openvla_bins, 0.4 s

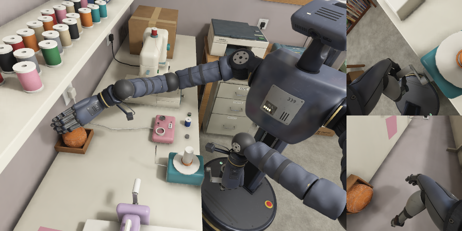R -366 12 749, -86 13 49, -32 62 -72, 96, tips 15 -18 120, 21 112 121, 4 112 122, -13 113 118, -28 110 98. L 187 245 813, -6 30 95, 10 -95 30, 0, tips 18 -41 106, 19 -53 108, 7 -44 68, -10 -41 61, -21 -40 55. Camera 1506, 9 -73 -68

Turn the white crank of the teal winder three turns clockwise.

128 128 128 128 128 128 255 128 128 128 128 128 128 128 128 128 128 128 128 128 128 128 131 87 157 128 128 128 0 129 122 125 129 134 125 128 128 128 128 128 128 128 128 128
